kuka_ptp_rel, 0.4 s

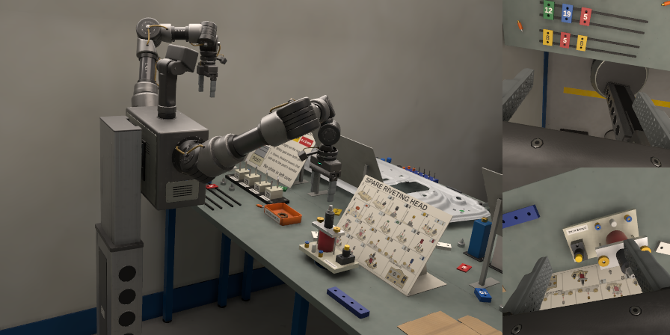R joints 146 49 -134 113 -79 31 141, 446 -405 293, 0 0 -100, -3 100 0, 80. L joints -7 147 25 102 -84 57 123, 389 419 462, 0 0 -100, 0 -100 0, 110. Torso joints 748. Base. Camera -649 -1840 961, 47 82 -32, 88 -47 7

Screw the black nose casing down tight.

END
